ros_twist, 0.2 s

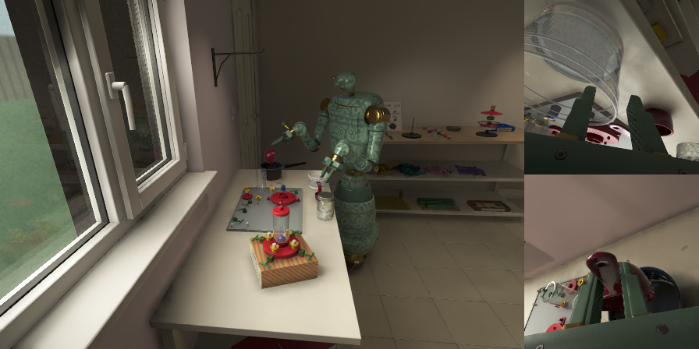R 626 -82 1008, 92 -6 -38, -25 -84 -48, 20. L 488 270 861, 57 -4 -82, -10 99 -11, 36. Base. Camera 1478 1540 1525, -40 -84 -37, -90 44 -4

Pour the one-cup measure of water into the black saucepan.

right_twist: {linear: {x: 0.005, y: -0.049, z: 0.137}, angular: {x: 0.18, y: 0.08, z: -0.09}}
right_gripper: {position: 0.000}
left_twist: {linear: {x: -0.005, y: 0.000, z: 0.142}, angular: {x: 0.00, y: 0.00, z: 0.00}}
left_gripper: {position: 0.036}
cmd_vel: {linear: {x: 0.000, y: 0.000}, angular: {z: 0.00}}
